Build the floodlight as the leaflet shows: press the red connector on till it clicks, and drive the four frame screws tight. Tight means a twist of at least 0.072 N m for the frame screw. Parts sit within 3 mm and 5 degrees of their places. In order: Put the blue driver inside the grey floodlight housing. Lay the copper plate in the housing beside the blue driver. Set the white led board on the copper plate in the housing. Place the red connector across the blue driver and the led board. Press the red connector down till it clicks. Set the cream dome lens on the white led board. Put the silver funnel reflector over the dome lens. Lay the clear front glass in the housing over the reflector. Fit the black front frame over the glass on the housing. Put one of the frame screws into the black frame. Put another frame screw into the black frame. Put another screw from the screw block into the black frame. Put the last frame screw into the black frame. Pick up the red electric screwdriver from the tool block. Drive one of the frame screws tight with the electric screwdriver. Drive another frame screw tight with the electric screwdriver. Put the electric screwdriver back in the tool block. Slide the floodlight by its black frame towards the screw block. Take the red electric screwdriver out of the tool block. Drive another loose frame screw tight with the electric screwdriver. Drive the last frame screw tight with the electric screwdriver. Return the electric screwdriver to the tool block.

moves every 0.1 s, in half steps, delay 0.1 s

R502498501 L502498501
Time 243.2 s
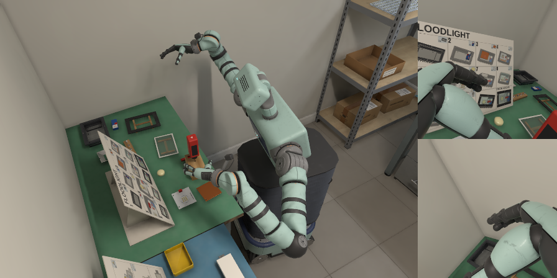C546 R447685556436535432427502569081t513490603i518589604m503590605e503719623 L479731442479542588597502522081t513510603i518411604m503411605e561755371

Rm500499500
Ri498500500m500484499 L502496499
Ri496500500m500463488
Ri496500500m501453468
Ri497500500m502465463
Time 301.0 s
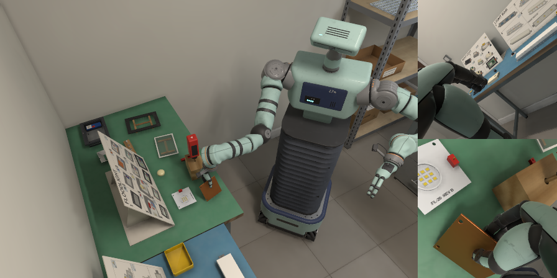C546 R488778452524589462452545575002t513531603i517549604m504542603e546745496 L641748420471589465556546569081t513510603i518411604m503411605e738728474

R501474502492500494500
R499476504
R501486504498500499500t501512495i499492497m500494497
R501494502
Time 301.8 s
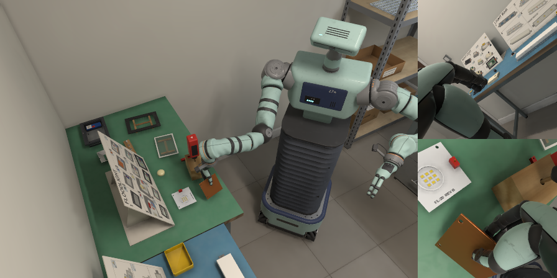C546 R488774451527587458454550573001t513531603i517549604m504541604e547743494 L641748420471589465556546569081t513510603i518411604m503411605e738728474

R499496502
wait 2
R503498503504498507500
R505498503510498514500t500512496
R509500502514498519500
R513502500517496522500
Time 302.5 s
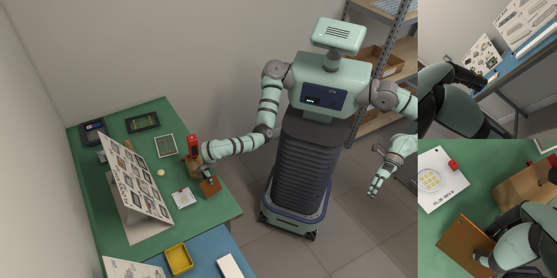C546 R488774451523589461450545575001t513531603i517549604m504541604e548744495 L641748420471589465556546569081t513510603i518411604m503411605e738728474

R513502500520494525500
R513504500521496527500e505526515
R515504500518496526500e498524515
R513504500519496523500e501514510
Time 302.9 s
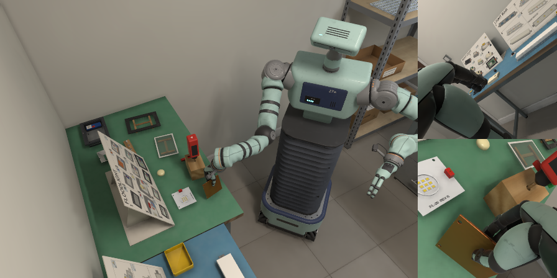C546 R491775451505597476441523578001t512531604i517549604m504541604e551749497 L641748420471589465556546569081t513510603i518411604m503411605e738728474

R511502497521498521500
R510502491520500517500
R507502489516500512500
R506500492514500511500
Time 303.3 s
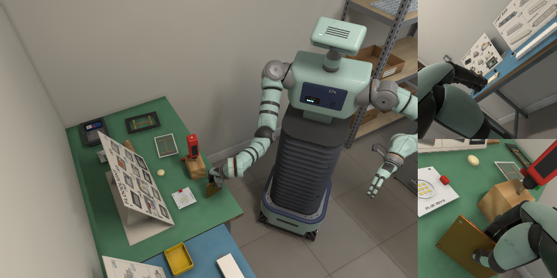C546 R493777450489599491438500579001t512531604i517549604m504541604e551750497 L641748420471589465556546569081t513510603i518411604m503411605e738728474

R506500498511500507500
R502500501
R501500502
R499500502
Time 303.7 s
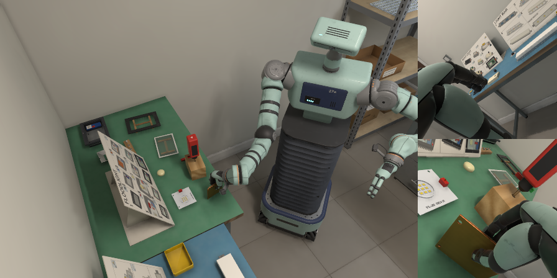C546 R494778449484599499438490578001t512531604i517549604m504541604e551748496 L641748419471589465556546569081t513510603i518411604m503411605e738728474

R499500502500500500500
Rt500510497i500495499m500496498
R498498507t500503499i500498499m500499499
R497498509t500499500i500501500m500501500
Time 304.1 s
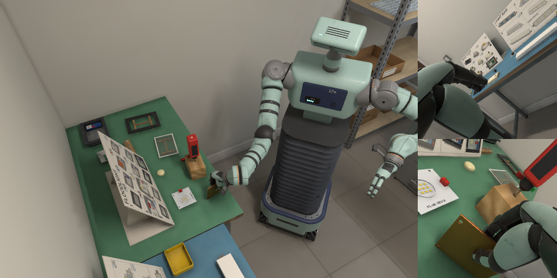C546 R494778449484599499438490578002t512531604i517549604m503541604e551748496 L641748420471589465556546569081t513510603i518411604m503411605e738728474

R496498507t500499500i500501500m500501500
Rt500498500i500502500m500502500
Rt500498500i500502500m500503500
R499496502t500495500i500506500m500507500
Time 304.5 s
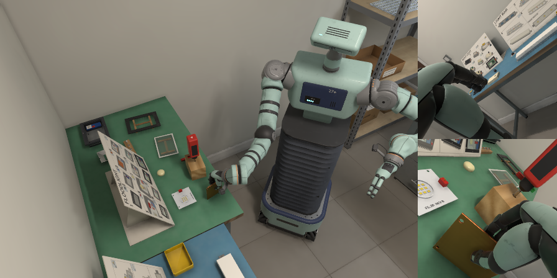C546 R493778450484599499438491578006t512528604i517551604m503543604e551749496 L641748420471589465556546569081t513510603i518411604m503411605e738728474

R498492501503500497500m500511501
R498488501505502494500
R498486501505502494500t501498500i500500501m500506501
R498486501505502494500
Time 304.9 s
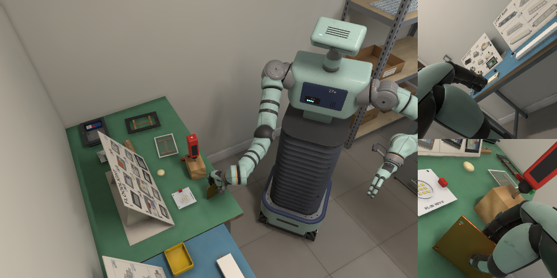C546 R493777449486599502439490578018t512524604i517556604m503553604e550746495 L641748420471589465556546569081t513510603i518411604m503411605e738728474

R498486501505504494500
R498486501505502494500
R498486501506502492500
R498488501505502494500
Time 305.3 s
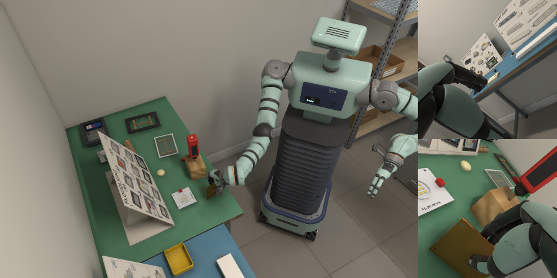C546 R493775449490599506440489579019t513523604i517555605m503555605e548741493 L641748420471589465556546569081t513510603i518411604m503411605e738728474

R498492501501502498500
hold
hold
hold
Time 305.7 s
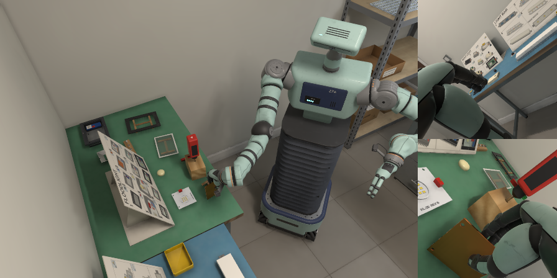C546 R493774449493599508441489580019t513523604i517555605m503555605e547737491 L641748420471589465556546569081t513510603i518411604m503411605e738728474

R500496506494500495500i501499500
R498498509489498491500t500504500i501495500m500496500
R497498511486498488500i500495500
R495498512484500488500i500495500m500496500
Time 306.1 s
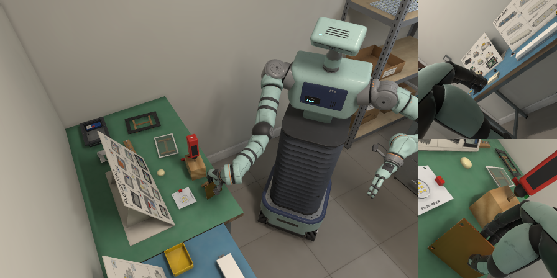C546 R492774449497600504440495580017t513524604i518554605m503554605e547739492 L641748419471589465556546569081t513510603i518411604m503411605e738728474

R497498509486500489500t500503500i500494500m500496500
R498498507489500493500t500503500i500494500m500496500
R497498505494500495500t500503500i500494499m500495500
Rt500503500i500495499m500495500
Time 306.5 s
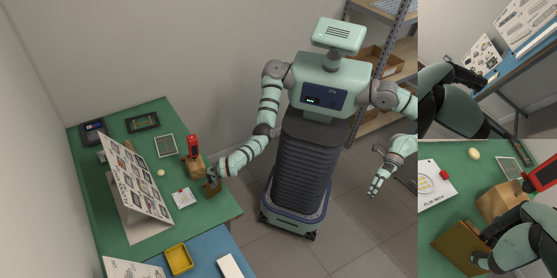C546 R492774450505600493440508580006t513529604i518546606m503548605e548742493 L641748420471589465556546569081t513510603i518411604m503411605e738728474

Rt499503500i500496500m500495500
Rt499504500m500496500
Rt500502499i499498499m500500499
Rt501508497i499494497m500499498
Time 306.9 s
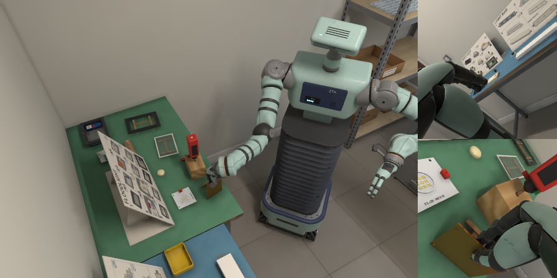C546 R492774450506600493440509579000t513531604i518543606m503544605e548742493 L641748420471589465556546569081t513510603i518411604m503411605e738728474

Rt502514494i499491495m501497497
R496496507494500495500t502514494m501496498
R493496512487500491500i499491496
R492496515485500490500t502513495m500495498
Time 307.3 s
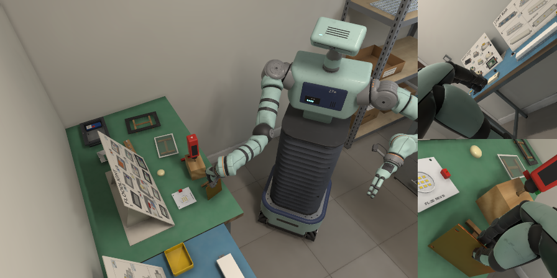C546 R492774450507599492440511579000t513533603i518542605m504544604e548743494 L641748419471589465556546569081t513510603i518411604m503411605e738728474

R491498517484500488500i499490496
R490496515484500488500
R491494513484500488500
R491488513486500489500
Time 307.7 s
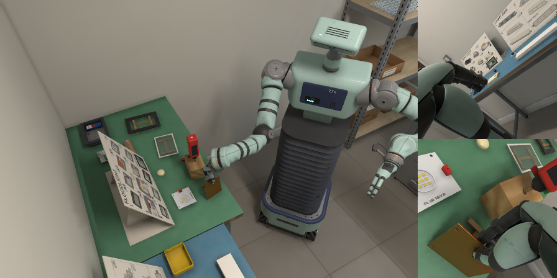C546 R490774453517596478442528577000t513533603i519542605m504544604e548745495 L641748420471589465556546569081t513510603i518411604m503411605e738728474

R493480512489500491500
R495476512489500491500
R495478510489500493500
R496486507
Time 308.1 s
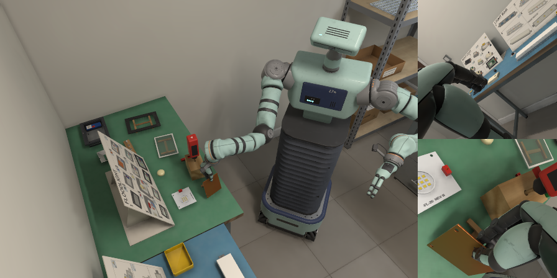C546 R489770455523593470444538574000t513533603i519542605m504544604e548744495 L641748420471589465556546569081t513510603i518411604m503411605e738728474

hold
hold
hold
R504474505499498498500
